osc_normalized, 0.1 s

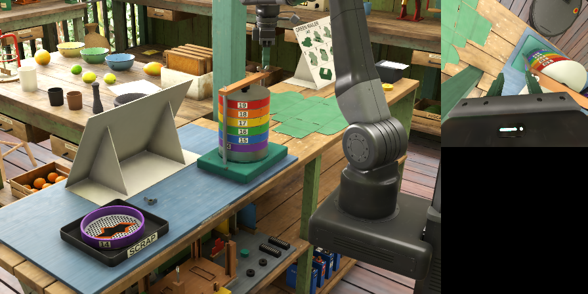R 518 -281 310, 0 1 -100, -51 86 0, 46. Camera -261 1218 796, 49 -77 -42, -84 -54 0

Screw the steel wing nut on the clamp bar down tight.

[-0.050, 0.026, 0.000, 0.000, 0.000, 0.000, 0.17]
